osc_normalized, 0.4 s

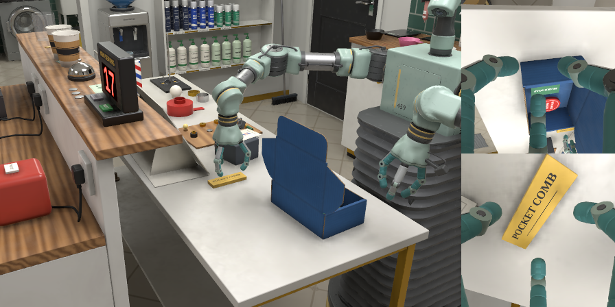R 613 -254 838, 0 0 -100, -3 100 0, 78, tips 0 -48 146, 41 23 146, -40 24 146. L 401 234 936, 18 -16 -97, 83 55 6, 45, tips 0 31 147, 26 -15 147, -26 -15 147. Base. Camera 1263 982 1531, -43 -80 -42, -88 47 0

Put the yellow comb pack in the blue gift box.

[0.002, 0.006, -0.031, 0.000, 0.000, 0.000, -0.11, 0.000, 0.000, 0.000, 0.000, 0.000, 0.000, 0.000, 0.000, 0.000, 0.000, 0.000, 0.000, 0.000, 0.000, 0.000, 0.37, 0.000, 0.000, 0.000, 0.000, 0.000, 0.000, 0.000, 0.000, 0.000, 0.000, 0.000, 0.000]
